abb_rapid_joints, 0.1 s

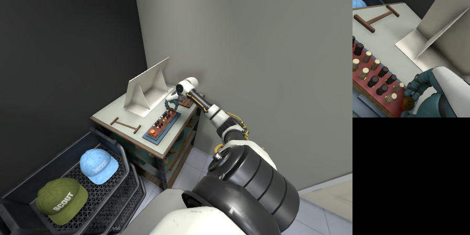R joints 18 54 91 67 -73 -23, 494 -484 69, -1 -1 -100, 91 40 -1, 24, tips 14 29 124, 25 67 125, 6 67 125, -10 40 59, -21 39 54. Torso joints 378. Base. Head -46 45. Camera 63 -73 603, 48 -50 -72, -72 -70 1
MoveAbsJ [17.8,53.6,91.3,66.9,-73.3,-23.0], vmax, fine, tool0;
g_MoveTo 23.6;
Set_thumb [14.1,28.5,124.1];
Set_index [25.0,67.0,125.4];
Set_middle [5.7,67.3,125.4];
Set_ring [-9.7,39.9,59.1];
Set_little [-21.3,39.1,53.6];
Set_torso [378.5];
Set_base [0.0,0.0,0.0];
Set_head [-45.8,44.6];

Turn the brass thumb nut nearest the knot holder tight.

MoveAbsJ [26.1,50.9,81.8,74.5,-83.4,-45.3], vmax, fine, tool0;
g_MoveTo 24.7;
Set_thumb [14.2,26.8,124.1];
Set_index [24.7,66.5,125.5];
Set_middle [5.7,67.8,125.6];
Set_ring [-9.7,39.9,61.1];
Set_little [-20.8,39.2,54.8];
Set_base [0.0,-0.1,0.0];
